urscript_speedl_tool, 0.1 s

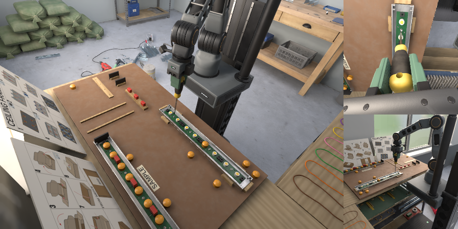R 67 457 633, 0 100 -1, 60 1 80, 31. Base. Camera 680, 6 71 70, 100 -9 0

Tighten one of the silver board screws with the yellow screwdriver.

speedl(in_tool([-0.006, -0.003, 0.000, 0.00, -0.01, -2.15]), a=5)
rq_move(197)
set_base([0.000, 0.000, 0.00])
